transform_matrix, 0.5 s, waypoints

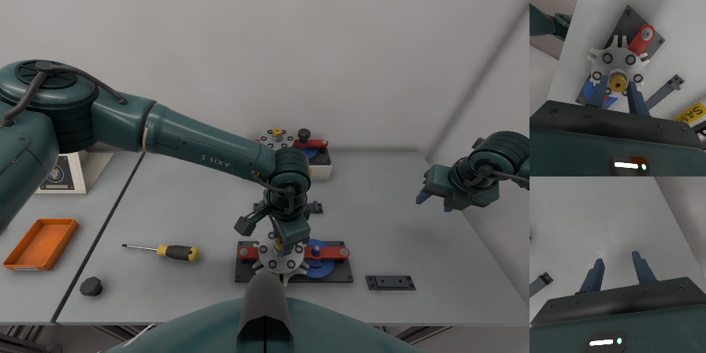R 460 -398 118, 29 -13 -95, -38 -93 1, 50. L 370 -37 99, 1 0 -100, 94 35 0, 35. Base. Head 0 46. Camera 110 0 565, 70 0 -72, 0 -100 0
right matrix: 0.879 -0.376 0.293 0.460 -0.355 -0.927 -0.126 -0.398 0.319 0.007 -0.948 0.118; gripper: 0.050
left matrix: -0.354 0.935 0.005 0.370 0.935 0.354 -0.003 -0.037 -0.004 0.004 -1.000 0.099; gripper: 0.035
base: 0.000 0.000 0.000
head: 0.001 0.799

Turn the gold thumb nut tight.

right matrix: 0.880 -0.376 0.292 0.460 -0.355 -0.927 -0.123 -0.399 0.317 0.004 -0.949 0.119
left matrix: -0.891 0.454 0.005 0.368 0.454 0.891 0.001 -0.037 -0.004 0.004 -1.000 0.099
head: 0.003 0.797
